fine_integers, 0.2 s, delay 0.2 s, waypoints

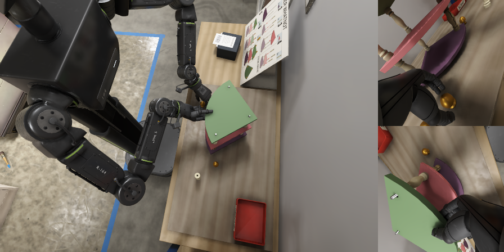R 463 -2 233, 95 31 2, 2 1 -100, 8, tips 12 29 105, 20 49 105, 5 49 105, -9 36 47, -18 35 42. L 411 134 38, -1 0 -100, -89 46 1, 43, tips 12 -12 105, 20 -67 105, 6 -67 106, -9 -34 54, -18 -33 48. Base. Camera 491 -308 941, -14 32 -94, 98 17 -8
46272,-190,23342,-13211,9656,-9817,758,1237,2900,10470,1954,4912,10540,506,4923,10499,-853,3573,4677,-1817,3472,4248,41102,13385,3786,16286,-26826,-73,4284,1249,-1157,10468,2021,-6696,10549,553,-6706,10576,-854,-3391,5362,-1776,-3310,4839,0,0,0

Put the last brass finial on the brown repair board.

46308,-260,23275,-13192,9641,-9820,891,1241,2845,10456,1957,5063,10535,504,5075,10500,-864,3593,4648,-1758,3381,4334,41087,13405,8446,16562,-27274,1484,3285,1299,-2457,10218,1971,-6095,10449,502,-6056,10376,-864,-3394,5421,-1731,-3322,4882,-47,-51,-2
